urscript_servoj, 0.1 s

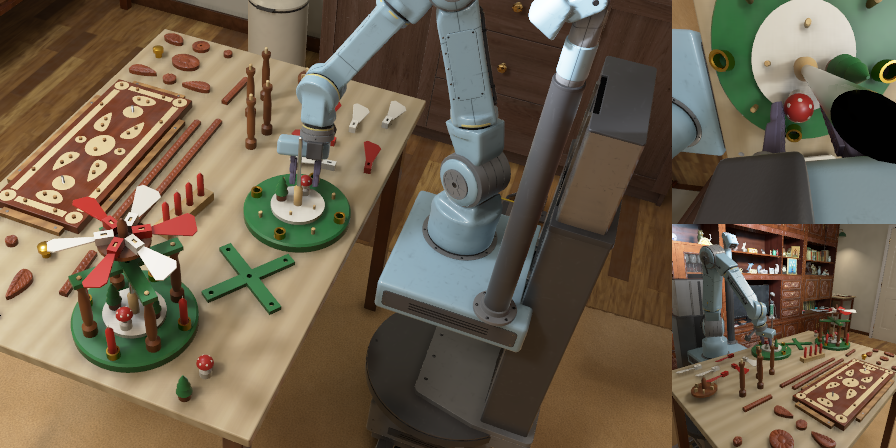R joints 30 16 46 134 4 42 -113, 370 125 67, -9 33 -94, 97 26 -1, 36. Torso joints 371. Base. Camera -42 1327 1163, 20 -69 -69, -93 -35 8
servoj([0.5159, 0.2744, 0.8047, 2.3369, 0.0743, 0.7325, -1.9661])
rq_move(127)
set_torso([0.371])
set_base([0.000, 0.000, 0.0000])

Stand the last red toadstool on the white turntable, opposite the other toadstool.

servoj([0.5367, 0.2559, 0.8135, 2.3324, 0.0772, 0.7605, -1.9885])
rq_move(129)
